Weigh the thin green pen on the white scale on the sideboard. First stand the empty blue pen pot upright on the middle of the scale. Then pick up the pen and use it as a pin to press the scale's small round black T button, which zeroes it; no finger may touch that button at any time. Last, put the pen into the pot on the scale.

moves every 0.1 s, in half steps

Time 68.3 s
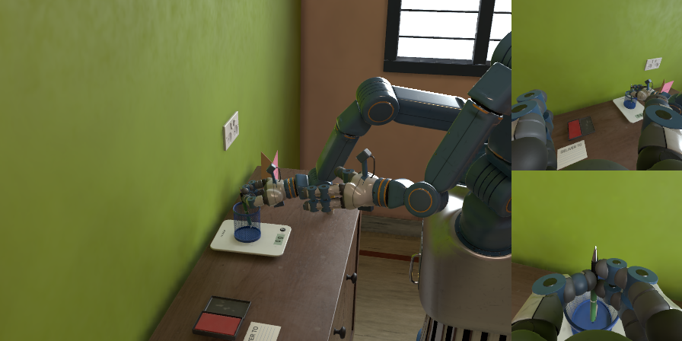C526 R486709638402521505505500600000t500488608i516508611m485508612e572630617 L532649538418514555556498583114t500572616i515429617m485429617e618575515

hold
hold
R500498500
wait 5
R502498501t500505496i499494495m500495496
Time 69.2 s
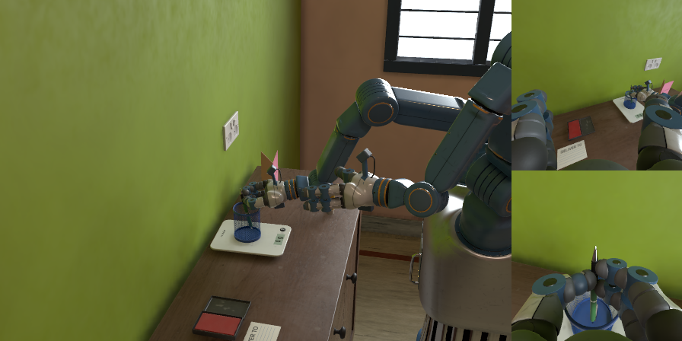C526 R486710638402521505505500600000t500488608i516508611m485508612e572630618 L532649538418514555556498583114t500572616i515429617m485429617e618576515

Rt500501500i500499500m500499500
R502498499t500499500i500501500m500501500
R504498499t500498500i500503499m500502501
Rt500496500i500506499m500505498
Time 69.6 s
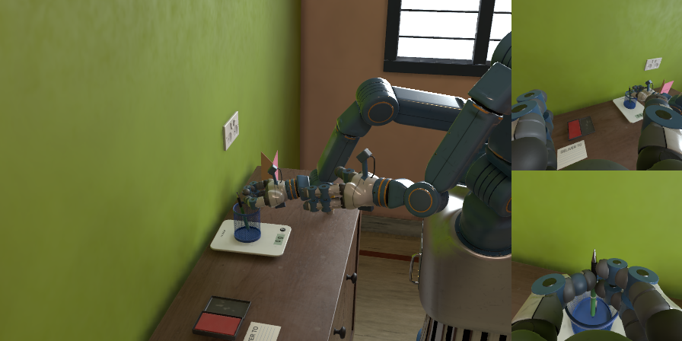C526 R487709638402521504505500600000t500487608i516509611m485509612e572630618 L532649538418514555556498583114t500572616i515429617m485429617e618576515

R502498499t500491500i500511500m500511500
R502498501t500488499i500514500m500515497
R506496500t500484499i500520501m500518498
R525486499501500496500t500483500i500518500m500516499
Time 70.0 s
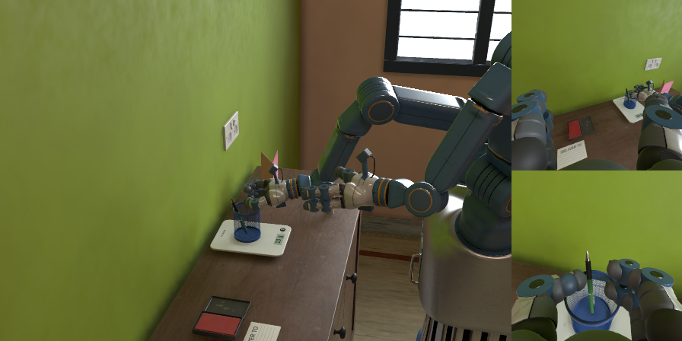C526 R488709638403522504505500600026t500474608i516524611m485523609e573629618 L532649538418514555556498583114t500572616i515429617m485429617e618576515

R543474498500500487500t500480505i500518504m500520504
R560462497500500479500t500481507i500517505m500520507e535416492
R570452496498500471500m500516506e549402496
R563452496498500467500i500510503
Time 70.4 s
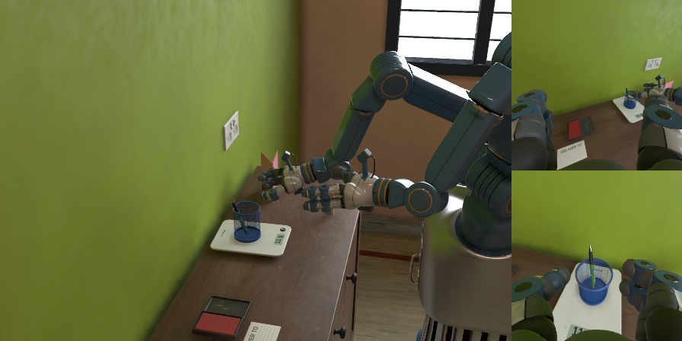C526 R502700637408539504505500600064t500455614i516541615m485542616e580613617 L532649538418514555556498583114t500572616i515429617m485429617e618576515

R553458497498500465500
R543464498498500467500
R535470498498500473500
R527478498499500482500
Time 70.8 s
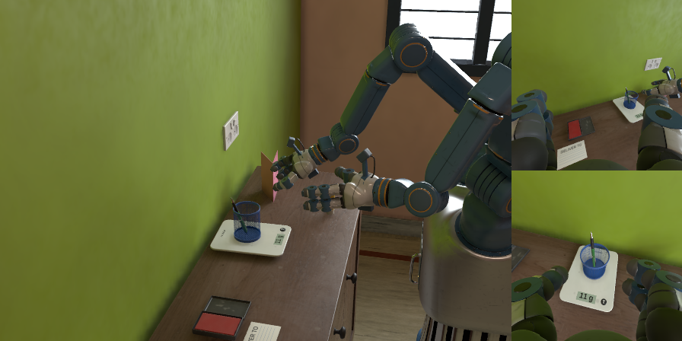C526 R511692637418558504505500600069t500453615i516545616m485545616e592596621 L533649538418514555556498583114t500572616i515429617m485429617e618576515

R516486499500500487500
R508492500
R502496499499500498500
R500500500
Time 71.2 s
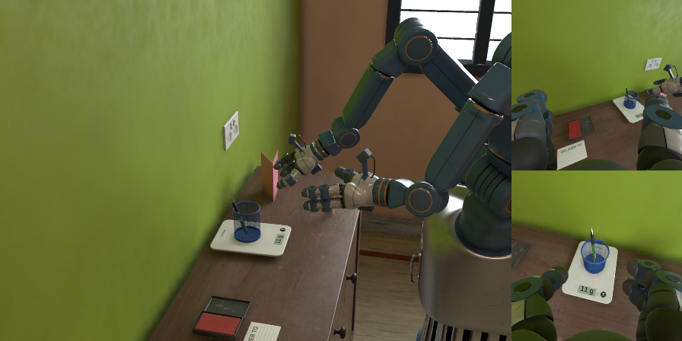C526 R512691637421561504505500600069t500453615i516545616m485545616e595592622 L532649538418514555556498583114t500572616i515429617m485429617e618576515

hold
hold
hold
hold
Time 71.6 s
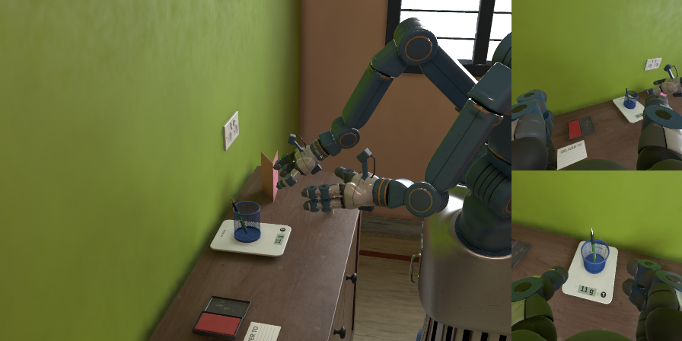C526 R512691637421561504505500600069t500453615i516545617m485545616e595592622 L533649538418514555556498583114t500572616i515429617m485429617e618576515

hold
hold
hold
hold
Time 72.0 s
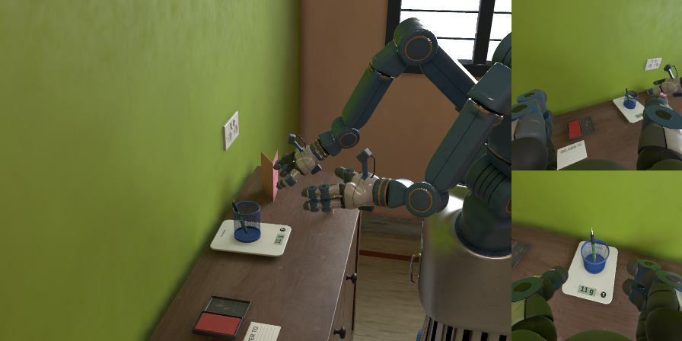C526 R512691637421561504505500600069t500453615i516545617m485545616e595592622 L533649538418514555556498583114t500572616i515429617m485429617e618576515

done
